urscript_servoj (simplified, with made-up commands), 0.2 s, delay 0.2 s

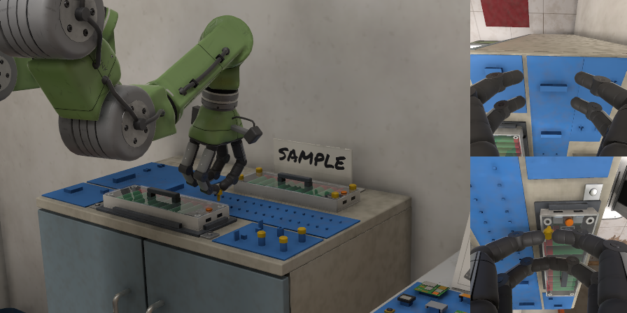R joints -10 -15 36 88 139 136 -38, 430 -93 54, 0 18 -98, -100 1 0, 7, tips 18 -11 131, 18 12 132, -18 6 130, -18 -4 130. L joints 8 -3 42 68 129 136 -60, 507 259 67, 0 0 -100, 100 -1 0, 59, tips 18 38 139, 18 -38 138, -18 -38 139, -18 37 138. Torso joints 808. Base. Camera -505 -939 427, 74 63 -24, 64 -77 -4
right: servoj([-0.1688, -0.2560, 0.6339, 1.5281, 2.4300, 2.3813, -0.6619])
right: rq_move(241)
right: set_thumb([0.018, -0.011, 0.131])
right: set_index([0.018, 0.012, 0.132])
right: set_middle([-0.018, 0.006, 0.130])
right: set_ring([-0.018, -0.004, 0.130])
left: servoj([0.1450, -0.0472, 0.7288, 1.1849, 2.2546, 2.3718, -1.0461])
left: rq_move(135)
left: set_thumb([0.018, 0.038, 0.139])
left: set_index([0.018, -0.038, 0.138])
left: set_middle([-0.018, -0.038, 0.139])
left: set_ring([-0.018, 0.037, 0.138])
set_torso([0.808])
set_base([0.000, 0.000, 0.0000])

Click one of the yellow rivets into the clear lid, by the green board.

right: servoj([-0.1631, -0.2499, 0.6262, 1.5222, 2.4378, 2.3702, -0.6611])
right: rq_move(255)
right: set_thumb([0.018, -0.001, 0.124])
right: set_index([0.018, -0.004, 0.122])
right: set_middle([-0.018, -0.007, 0.122])
right: set_ring([-0.018, 0.009, 0.121])
left: set_thumb([0.018, 0.037, 0.138])
left: set_index([0.018, -0.037, 0.138])
left: set_middle([-0.018, -0.037, 0.138])
left: set_ring([-0.018, 0.037, 0.139])
set_base([0.000, 0.000, 0.0001])
